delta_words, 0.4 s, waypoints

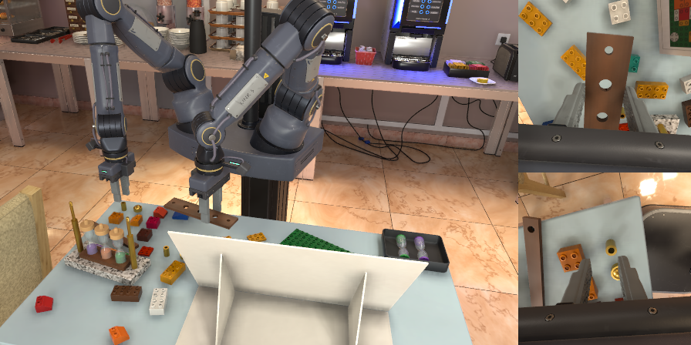R -392 678 1079, 0 100 0, 33 0 94, 30. L -101 596 875, 0 100 0, -45 0 -89, 44. Base. Camera 742, 1 48 88, 100 -3 0

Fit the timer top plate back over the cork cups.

R left 2 down 5 away 11 tipaway 0 L left 162 up 42 near 10 ccw 4 close 10 B500500500
